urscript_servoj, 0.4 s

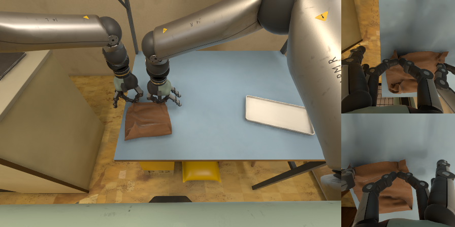R joints 112 -3 -127 85 -52 16 -94, 568 42 41, 15 3 -99, 7 -100 -2, 0, tips 0 -11 143, 23 88 140, 0 4 144, -23 86 142. L joints 104 27 -118 88 -67 18 -117, 575 164 39, -5 -6 -100, 5 -100 6, 0, tips 0 11 143, 23 -78 145, 0 -5 142, -23 -78 145. Torso joints 679. Base. Camera 128 0 574, 57 -1 -82, -1 -100 0
servoj([1.9462, -0.0550, -2.2080, 1.4912, -0.9100, 0.2725, -1.6382]) # right
rq_move(255) # right
set_thumb([0.000, -0.011, 0.143]) # right
set_index([0.023, 0.088, 0.140]) # right
set_middle([0.000, 0.004, 0.144]) # right
set_ring([-0.023, 0.086, 0.142]) # right
servoj([1.8211, 0.4764, -2.0597, 1.5283, -1.1739, 0.3073, -2.0444]) # left
rq_move(255) # left
set_thumb([0.000, 0.011, 0.143]) # left
set_index([0.023, -0.078, 0.145]) # left
set_middle([0.000, -0.005, 0.142]) # left
set_ring([-0.023, -0.078, 0.145]) # left
set_torso([0.679])
set_base([0.000, 0.000, 0.0000])

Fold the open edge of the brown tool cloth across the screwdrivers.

servoj([1.9326, -0.0881, -2.2260, 1.4303, -0.9070, 0.3083, -1.6880]) # right
rq_move(191) # right
set_thumb([0.000, -0.025, 0.144]) # right
set_index([0.023, 0.101, 0.130]) # right
set_middle([0.000, 0.023, 0.147]) # right
set_ring([-0.023, 0.102, 0.130]) # right
servoj([1.7921, 0.4833, -2.0545, 1.4730, -1.1520, 0.3516, -2.0691]) # left
set_thumb([0.000, -0.011, 0.131]) # left
set_index([0.023, -0.079, 0.145]) # left
set_middle([0.000, 0.022, 0.125]) # left
set_base([0.000, 0.000, -0.0005])
